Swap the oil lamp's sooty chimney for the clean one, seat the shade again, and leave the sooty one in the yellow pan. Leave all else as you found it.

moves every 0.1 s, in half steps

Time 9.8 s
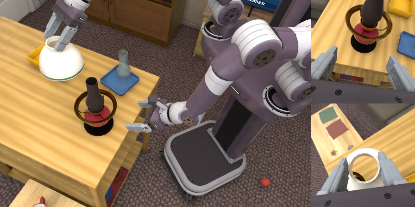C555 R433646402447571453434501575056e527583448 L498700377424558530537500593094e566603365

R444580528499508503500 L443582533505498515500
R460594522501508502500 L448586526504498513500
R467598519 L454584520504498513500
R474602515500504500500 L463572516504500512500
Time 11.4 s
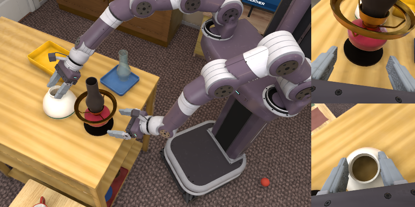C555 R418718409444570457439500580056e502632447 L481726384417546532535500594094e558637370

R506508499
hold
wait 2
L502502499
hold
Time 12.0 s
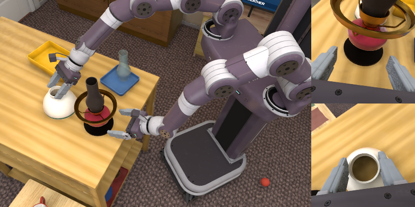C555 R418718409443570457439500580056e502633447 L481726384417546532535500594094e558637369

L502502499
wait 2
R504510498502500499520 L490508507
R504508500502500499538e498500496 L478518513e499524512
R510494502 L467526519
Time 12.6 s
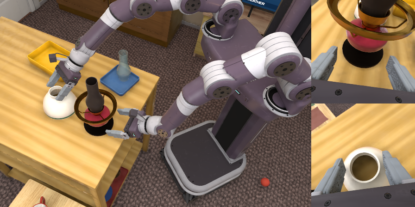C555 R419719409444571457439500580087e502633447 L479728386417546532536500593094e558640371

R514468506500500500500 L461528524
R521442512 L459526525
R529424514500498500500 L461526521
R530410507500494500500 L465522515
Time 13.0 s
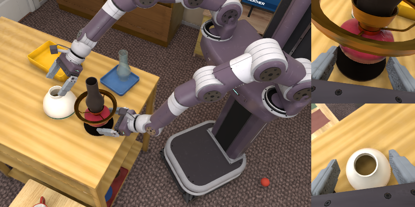C555 R422707411444570457439500579094e505620448 L469734391417546532536500593094e554650374

R526404498500492500500 L472520512
R525402492500490500500 L483522506
R528404488500490500500 L496524500
R537406484500488500500 L502524499
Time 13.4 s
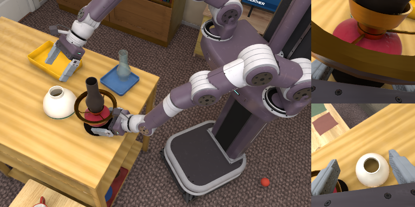C555 R427685410446570453434500575094e512603450 L464737392416545532536500593094e553656375

R549416478497488499500 L508532498
R565434470497488499500 L508534498
R579456461500488500500
R588478456500490500500
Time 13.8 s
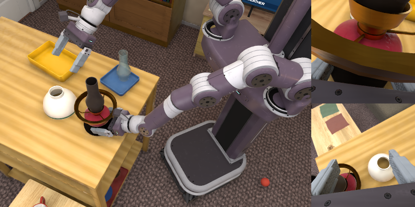C555 R441669405449569448428500569094e523589449 L463737393415542532536500593094e553658375

R592492456500492500500
R589500458499492498500
R582504462499492498500
R564506471499494498500 L511534499
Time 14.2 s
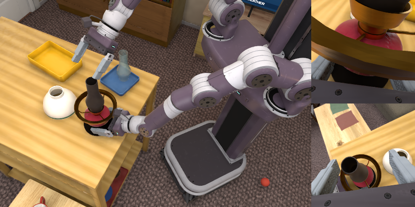C555 R460668396452568445424500566094e534582447 L463737392415542532536500593094e553658375

R544506480500496500500
R522508489
hold
hold
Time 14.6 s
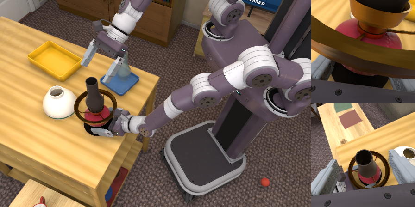C555 R466668394452568444423499564094e538581446 L464737392415542532535500594094e553658375

hold
hold
hold
R496504497
hold
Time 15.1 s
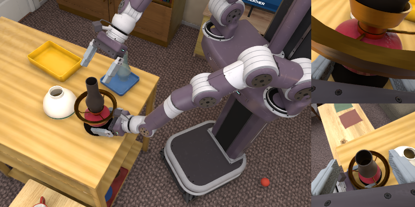C555 R466668394453568444423500564094e537581446 L464737392415542532535500594094e553658375

R496506497
hold
R497504499
hold
R497508499
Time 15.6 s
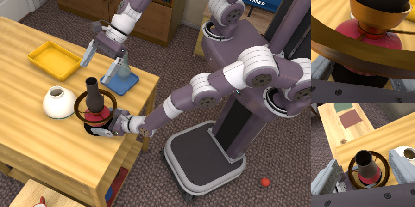C555 R466668394453568444423500564094e537581446 L463737392415542532535500594094e553658375

R496518496
R490534489
R486550485
R481560480
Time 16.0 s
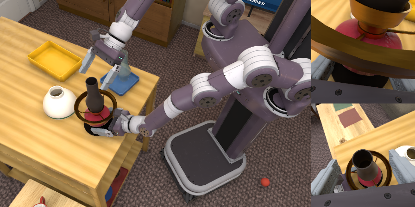C555 R463676391453568444423500564094e533586444 L464737392415542532535500594094e553658375

R480560477
R481552476
R483536479
R489522487
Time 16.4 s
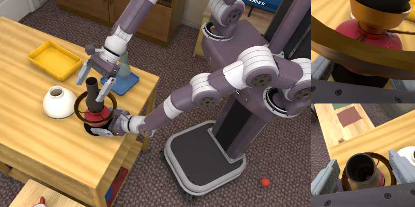C555 R460686387453568444423500564094e527594439 L463737392415542532535500594094e553658375

R495510494
hold
hold
hold
R497504499500500500460
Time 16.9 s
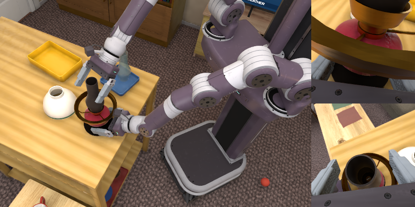C555 R460686386453568444423500564094e527595439 L463737392415542532535500594094e553658375

R497504499500500500460
R500504500499500498460
R500504500499500498460
R497504499500500500460
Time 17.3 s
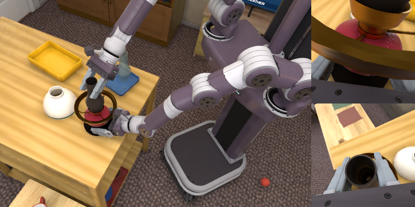C555 R459686386453568444423500564042e527595439 L464737392415542532535500594094e553658375

R499504498500500500490
R499500498500500500490
R497490499500500500490
R497480499
R500474500
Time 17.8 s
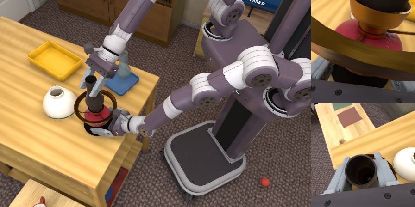C555 R459683386453568444423500564042e527594439 L463737392415542532535500593094e553658375

R500468500
R500470500
R497480499
R497494499
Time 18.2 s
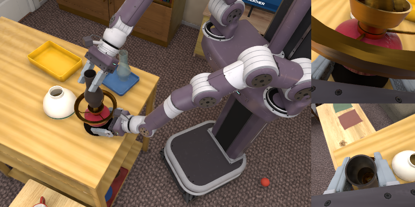C555 R459676386453568444423500564042e530589440 L463737392415542532535500594094e553658375

hold
hold
hold
R498488501 L511518499
R494474505 L513504498
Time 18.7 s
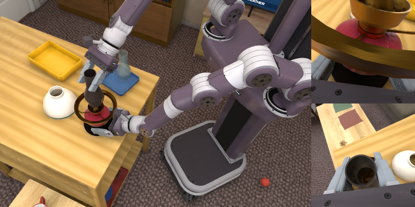C555 R459675386453568444423500564042e530588441 L464737392416543532535500594094e553657375

R485476523502504499500 L518490496
R476484541500510500500 L531478491
R463498561500516500500 L552466483
R451510578500518500500 L570460474
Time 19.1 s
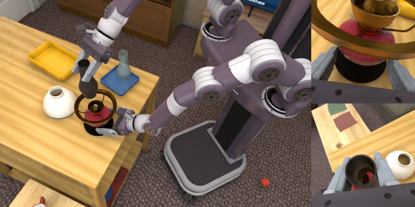C555 R453672395450568447428500569042e530586445 L471733390417546531535500594094e555648374

R444516586501520502500 L576450469498498496500
R442520589501522502500 L576438469497496490500
R442520589501520502500 L573428471497494486500
R443522588501520502500 L571422472496494482500
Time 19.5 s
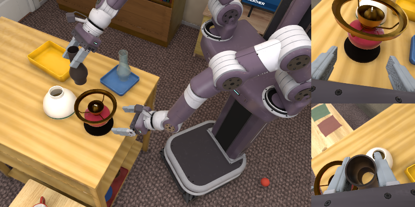C555 R439675414443568455439500579042e523590452 L487719384419551528532500595094e564627371

R443522588500520500500 L569420472494494483500
R442524587500520500500 L569422472494492483500
R442526587501518502500 L567426473496492482500
R444528586501518502500 L561430474496494482500
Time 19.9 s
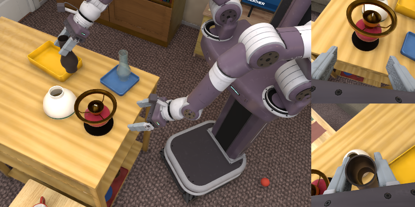C555 R426680433437569463450501587042e515597459 L502701378425562521527500596094e577604371

R444532586501518502500 L548446480496496487500
R445534583501516502500 L533464486498496492500
R445538583501516502500 L517484494500498496500
R447540582501516502500
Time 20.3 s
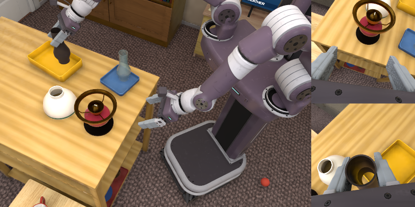C555 R413688452433569471461501592042e508608467 L509692375429568517524500597094e585594371

R451544576501514502500 L504502498
R457544566501512502500
R472540543501508502500
R487534520
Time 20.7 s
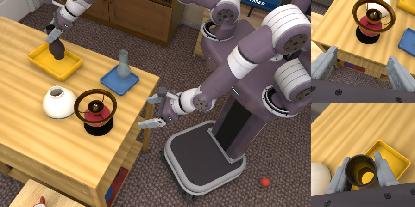C555 R403697466431569477469501595042e502622473 L509692375429568518524500597094e585594371

R498520505
hold
hold
hold
hold
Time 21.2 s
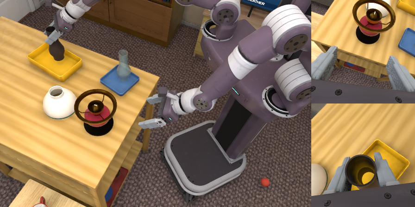C555 R402700467430568477469500595042e502625473 L509692374429568518524500597094e585594371

hold
R506498499
R508498498
hold
hold
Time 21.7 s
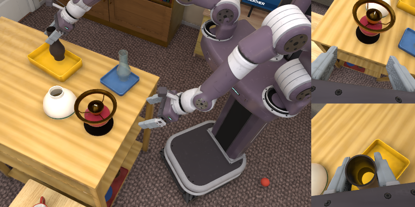C555 R403700466431568477469500595042e502624473 L509692374429568518524500597094e585594371

hold
R504514500
R504528500
R504538498
R504542498
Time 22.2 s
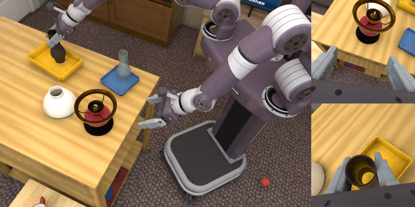C555 R403705466431568477469500595042e501628474 L509692374429568518524500597094e585594371

R504538498
R503530501
R503522501
R504516498
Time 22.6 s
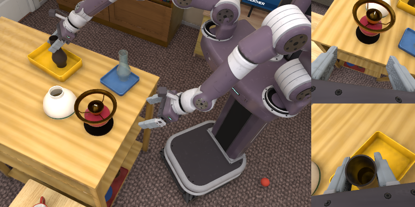C555 R403712467431568477469500595042e500634474 L509692374429568518524500597094e585594371

R504508498
hold
hold
hold
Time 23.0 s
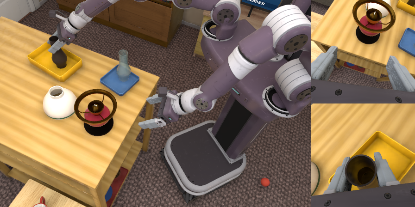C555 R403713466430568477469500595042e500635474 L509692374429568518524500597094e585594371

R504506500500500500520
hold
R504502498
hold
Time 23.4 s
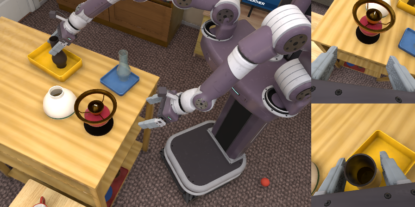C555 R403713466430568477469500595062e500635474 L509692374429568518524500597094e585594371

R506490499500500500532
R507476501
R510454502
R514432502
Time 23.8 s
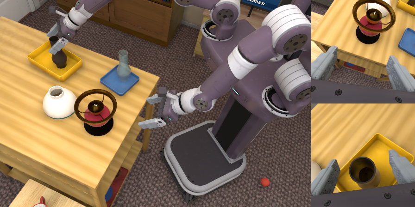C555 R404706467430568477469500595094e501630474 L509692374429568518524500597094e585594371

R523424502
R536432500501500497500
R554452496500498496500
R573476490502494495500
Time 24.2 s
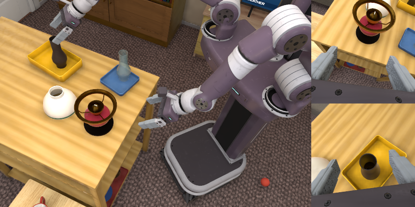C555 R413693467432569477468500595094e506613474 L509692374429568518524500597094e585594371

R590494484502492495500
R602502481501492493500
R606504481503492492500
R607506482503492492500e544450494
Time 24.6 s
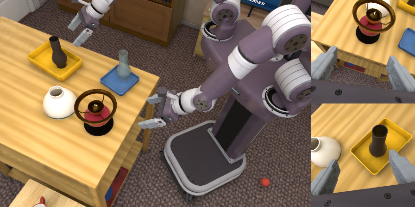C555 R434693464436573475463500593094e516601473 L509692374429568518524500597094e585594371

R606508481501492493500e542454495
R606508481502492495500
R606506481502494495500
R605504482500494496500
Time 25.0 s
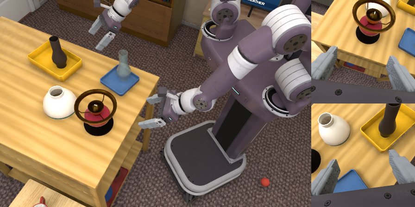C555 R457693461439575473459500591094e527593471 L509692374429568518524500597094e585594371

R605506482499494498500
R605506482499494498500
R602506481499494498500
R596506482499494498500
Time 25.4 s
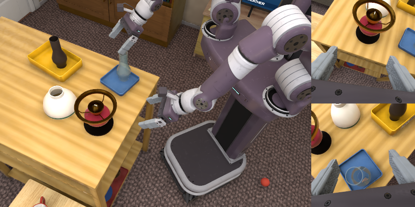C555 R479694457441575471456500590094e539588470 L509692374429568518524500597094e585594371

R580506485
R557504489500496500500
R535504494
hold
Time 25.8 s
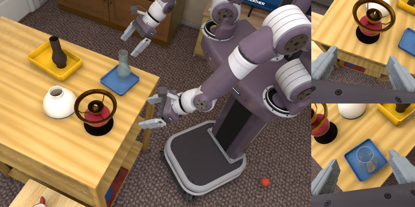C555 R490694456441575470454500589094e545587470 L509692374429568518524500597094e585594371

hold
R502502499
hold
R501506497
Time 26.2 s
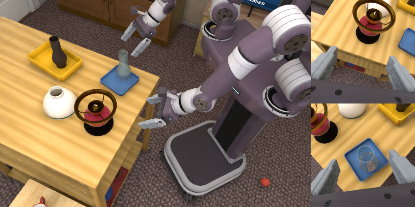C555 R489695456442575469454500589094e545587470 L509692374429568518524500597094e585594371

R494518496
R486536494
R479554493
R472562489
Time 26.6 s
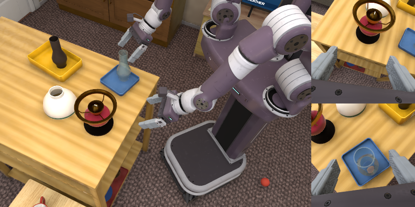C555 R485704454442575469453500588094e539593470 L509692374429568518524500597094e585594371

R470562488e449550496
R474554488
R479538490
R488520493
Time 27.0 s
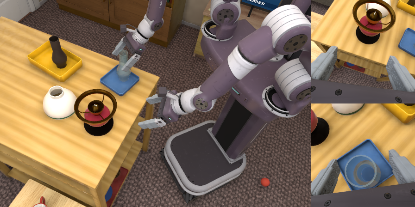C555 R479714452442575469453500589094e530603469 L509692374429568518524500597094e585594371

R498508496
hold
hold
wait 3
R500500500
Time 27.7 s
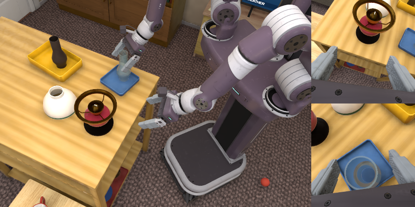C555 R479714451442575469454500589094e529604469 L509692374429568518524500597094e585594371

hold
hold
hold
R503502501500500500460
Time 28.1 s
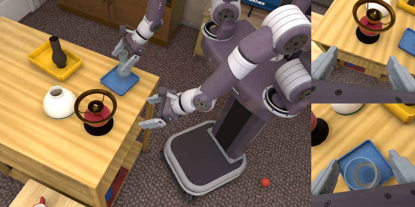C555 R479714452442575469454500589093e529604469 L509692374429568518524500597094e585594371

R503502501500500500460
R502500499500500500460
R502500499500500500460
R502500499500500500490
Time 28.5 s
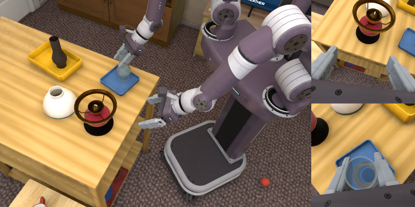C555 R479714452442575469454500589042e529604469 L509692374429568518524500597094e585594371

R502500499500500500490
R502492499500500500490
R502474499
R503450496
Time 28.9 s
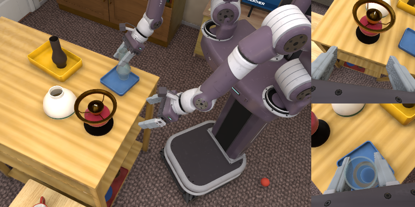C555 R479710452442576469454500589042e530602468 L509692374429568518524500597094e585594371

R499426489500498500500
R492416470500492500500
R484420445500488500500
R478430424500484500500
